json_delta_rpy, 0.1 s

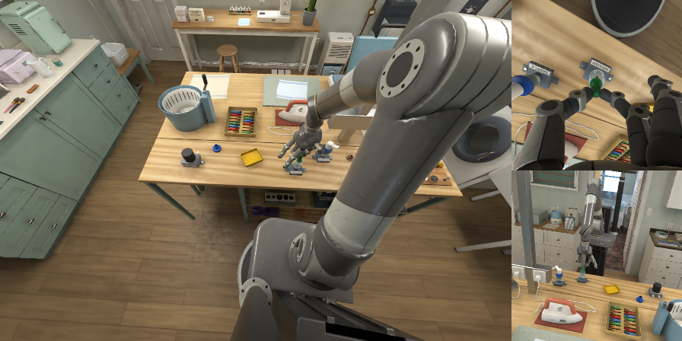R 510 25 147, 0 0 -100, -49 87 0, 8, tips 0 -18 175, 30 96 176, 0 14 178, -30 95 176. Base. Camera 6 167 819, 49 8 -87, 16 -99 0

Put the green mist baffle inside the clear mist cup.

{"arm": {"position": {"x": -0.1, "y": 0.6, "z": -4.2}, "grip": 0.00}}
